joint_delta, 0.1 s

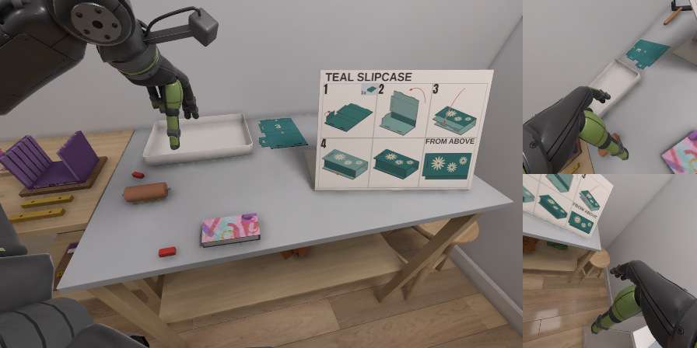R joints 43 118 -18 103 116 -74 3, 331 -488 1024, 0 1 -100, 100 0 0, 96, tips 15 -12 123, 21 106 124, 4 106 125, -13 107 122, -28 104 102. L joints 126 67 -84 121 87 -106 70, 389 301 1009, -1 1 -100, -93 -36 1, 96, tips 15 12 123, 24 -105 124, 6 -106 125, -10 -40 66, -21 -39 60. Torso joints 231. Base. Head 21 41. Camera 98 29 1208, 70 27 -66, 35 -94 0

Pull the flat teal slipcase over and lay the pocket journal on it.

R515482487504491502517500 L501499500499501499500500t500500500i500500500m500500500r500500500l500500500 E499500
